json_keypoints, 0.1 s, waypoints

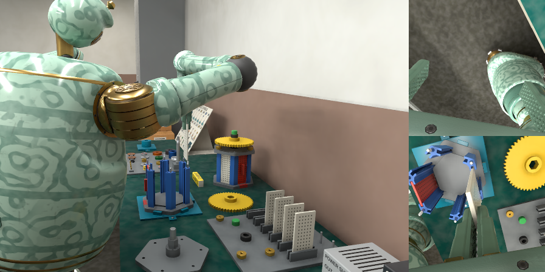R 493 -73 294, 0 0 -100, 74 -67 0, 4. L 382 399 323, 0 1 -100, 0 -100 -1, 110. Base. Camera -400 -737 487, 82 54 -20, 55 -83 1
{"right": {"points": [493.2, -73.3, 414.2, 484.1, -64.9, 294.3, 502.0, -80.9, 294.2]}, "left": {"points": [382.2, 397.8, 442.6, 381.7, 333.8, 322.0, 381.7, 463.8, 323.1]}, "base": [0.0, 0.0, 0.000]}

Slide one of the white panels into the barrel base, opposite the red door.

{"right": {"points": [493.9, -73.2, 401.7, 486.2, -66.0, 281.8, 501.0, -79.5, 281.7]}, "left": {"points": [381.5, 398.2, 442.4, 381.4, 333.3, 322.4, 381.4, 463.3, 322.5]}, "base": [0.2, -0.3, 0.000]}
